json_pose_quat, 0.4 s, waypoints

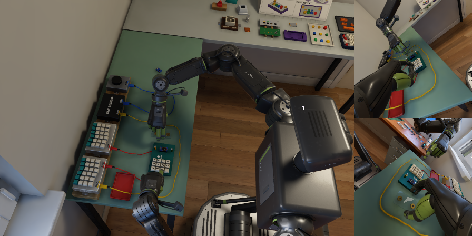R 479 -253 40, -1 2 -100, -5 100 2, 56, tips 15 11 125, 24 83 126, 6 82 125, -10 41 65, -22 40 59. L 456 17 68, 0 -15 -99, -4 99 -15, 0, tips 33 -78 94, 29 -110 121, 6 -40 64, -10 -38 59, -22 -38 55. Base. Camera 379 390 1140, 3 -55 -84, -99 -12 4
{"right": {"position": [0.479, -0.253, 0.040], "rotation": [0.007, 0.023, -1.000, -0.012], "gripper": 0.056, "thumb": [0.015, 0.011, 0.125], "index": [0.024, 0.083, 0.126], "middle": [0.006, 0.082, 0.125], "ring": [-0.010, 0.041, 0.065], "little": [-0.022, 0.040, 0.059]}, "left": {"position": [0.456, 0.017, 0.068], "rotation": [0.001, -0.018, 0.997, -0.073], "gripper": 0.000, "thumb": [0.033, -0.078, 0.094], "index": [0.029, -0.110, 0.121], "middle": [0.006, -0.040, 0.064], "ring": [-0.010, -0.038, 0.059], "little": [-0.022, -0.038, 0.055]}, "base": [0.000, 0.000, 0.000]}

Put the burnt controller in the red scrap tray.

{"right": {"position": [0.465, -0.198, 0.069], "rotation": [0.010, -0.001, -1.000, -0.028], "gripper": 0.057, "middle": [0.006, 0.083, 0.125], "ring": [-0.010, 0.041, 0.066], "little": [-0.021, 0.040, 0.059]}, "left": {"position": [0.456, 0.017, 0.069], "thumb": [0.033, -0.079, 0.094], "little": [-0.022, -0.038, 0.054]}}
